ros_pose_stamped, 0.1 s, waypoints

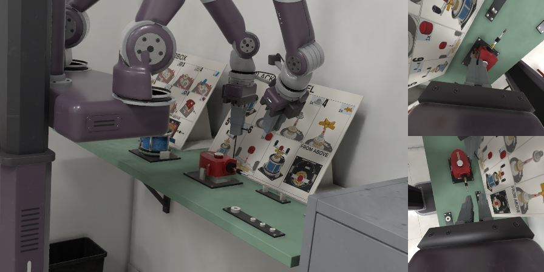R 406 -210 190, 21 57 -79, 97 -6 22, 16. L 432 -55 139, -1 0 -100, -91 -41 1, 2. Base. Camera -616 -1272 511, 59 77 -24, 80 -59 8
right_pose: {position: {x: 0.4059, y: -0.2099, z: 0.1903}, orientation: {x: -0.668, y: -0.672, z: -0.292, w: 0.131}}
right_gripper: {position: 0.0161}
left_pose: {position: {x: 0.4324, y: -0.0554, z: 0.1389}, orientation: {x: 0.839, y: -0.544, z: -0.003, w: 0.003}}
left_gripper: {position: 0.0025}
base: {forward: 0.0000, left: 0.0000, turn_left: 0.000}

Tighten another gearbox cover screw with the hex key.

right_pose: {position: {x: 0.4061, y: -0.2102, z: 0.1902}, orientation: {x: -0.668, y: -0.672, z: -0.292, w: 0.132}}
left_pose: {position: {x: 0.4320, y: -0.0551, z: 0.1389}, orientation: {x: 0.757, y: -0.653, z: -0.003, w: 0.004}}
left_gripper: {position: 0.0000}
base: {forward: 0.0007, left: -0.0005, turn_left: 0.000}
